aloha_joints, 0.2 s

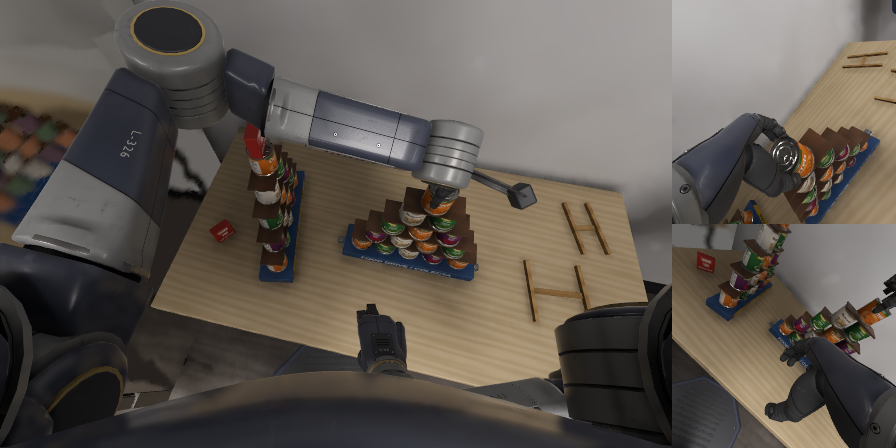R joints -81 -27 -18 127 -46 -102 88, 151 -59 202, 0 0 -100, 100 0 0, 68, tips 15 5 125, 24 88 125, 6 88 126, -10 40 66, -21 39 59. L joints -13 92 -103 84 57 -64 77, 410 -203 331, 0 0 -100, -84 55 0, 50, tips 16 -14 124, 23 -79 125, 6 -78 125, -10 -43 56, -22 -42 51. Torso joints 690. Base. Head 0 63. Camera 96 -2 811, 45 0 -89, 0 -100 0
[-0.234, 1.613, -1.805, 1.471, 0.987, -1.118, 1.339, 0.52, 0.016, -0.014, 0.124, 0.023, -0.079, 0.125, 0.006, -0.078, 0.125, -0.010, -0.043, 0.056, -0.022, -0.042, 0.051, -1.421, -0.474, -0.312, 2.221, -0.802, -1.783, 1.535, 0.71, 0.015, 0.005, 0.125, 0.024, 0.088, 0.125, 0.006, 0.088, 0.126, -0.010, 0.040, 0.066, -0.021, 0.039, 0.059, 0.690, 0.000, 0.000, 0.000, -0.002, 1.100]

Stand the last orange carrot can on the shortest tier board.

[-0.235, 1.604, -1.809, 1.468, 0.978, -1.114, 1.342, 0.52, 0.016, -0.013, 0.124, 0.023, -0.081, 0.125, 0.006, -0.079, 0.125, -0.010, -0.042, 0.056, -0.022, -0.042, 0.051, -1.421, -0.474, -0.312, 2.221, -0.802, -1.783, 1.535, 0.71, 0.016, 0.005, 0.125, 0.024, 0.089, 0.125, 0.006, 0.089, 0.126, -0.010, 0.040, 0.066, -0.021, 0.040, 0.059, 0.690, 0.000, 0.000, 0.000, -0.002, 1.100]
